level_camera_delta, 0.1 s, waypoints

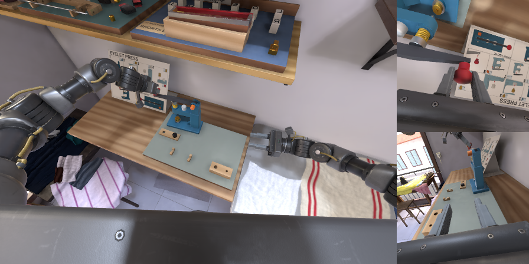R 248 632 366, -94 17 29, 30 0 95, 45. L -220 543 598, 18 79 59, -95 -1 30, 32. Base. Head 2 57. Camera 1600, 0 84 54, 100 0 0

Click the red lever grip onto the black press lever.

R500500500501499500500 L500502500500500499490 B500500500 E501500
